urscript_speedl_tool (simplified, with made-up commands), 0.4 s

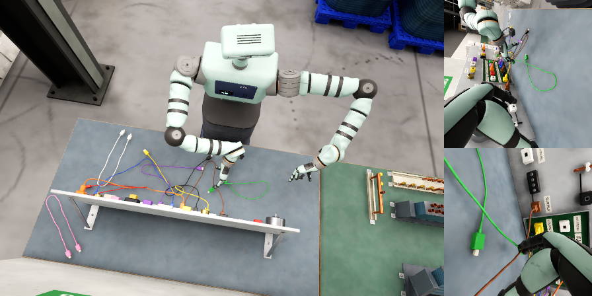R 45 1229 304, -50 87 3, -7 0 -100, 81, tips 13 -10 103, 17 89 104, 3 90 106. L 438 1119 268, 1 86 -50, 100 0 3, 60, tips 13 11 103, 13 -87 105, 6 -36 62. Base. Camera 1290, 6 93 35, 100 -6 0

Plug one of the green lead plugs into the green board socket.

right: speedl(in_tool([0.000, 0.000, 0.000, 0.00, 0.00, 0.00]), a=5)
right: rq_move(61)
right: set_thumb([0.000, 0.000, 0.000])
right: set_index([-0.009, 0.000, 0.001])
right: set_middle([0.003, -0.130, -0.092])
left: speedl(in_tool([0.000, 0.000, 0.000, 0.00, 0.00, 0.00]), a=5)
left: rq_move(67)
left: set_thumb([0.000, 0.000, 0.000])
left: set_index([0.000, 0.000, 0.000])
left: set_middle([0.000, 0.000, 0.000])
set_base([0.000, 0.000, 0.000])
